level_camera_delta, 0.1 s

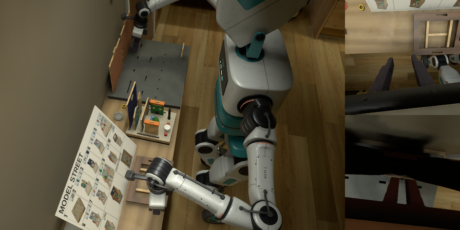R -130 1190 1267, -18 98 2, 14 0 99, 15. L 10 1049 365, 0 100 0, 3 0 100, 45. Base. Camera 1207, 5 82 57, 100 -6 0

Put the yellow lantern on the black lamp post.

R502487496500500500493 L500500500 B500500500
